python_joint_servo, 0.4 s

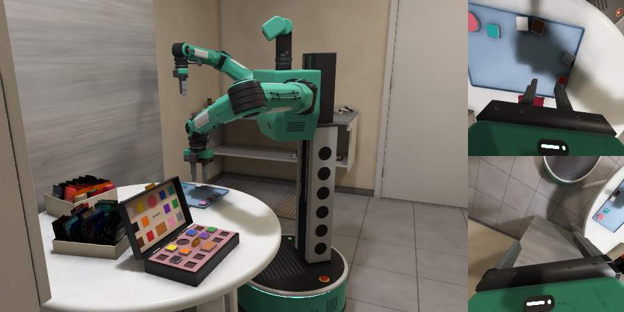R joints 139 63 -117 115 -64 97 -132, 468 -339 1107, 0 0 -100, 0 100 0, 110. L joints 98 45 -117 120 -96 69 -54, 475 189 807, 0 1 -100, -77 64 0, 36. Torso joints 558. Base. Camera 666 1563 1258, -23 -94 -25, -97 24 -1
right.servo_j([2.430, 1.100, -2.049, 2.000, -1.116, 1.698, -2.304])
right.gripper.move(0.110)
left.servo_j([1.714, 0.777, -2.036, 2.102, -1.675, 1.209, -0.947])
left.gripper.move(0.036)
torso.move(0.558)
base.move(0.000, 0.000, 0.000)

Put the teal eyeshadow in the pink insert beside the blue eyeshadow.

right.servo_j([2.436, 1.098, -2.046, 1.995, -1.109, 1.706, -2.305])
left.servo_j([1.653, 0.516, -1.984, 1.937, -1.647, 1.196, -0.843])
torso.move(0.553)
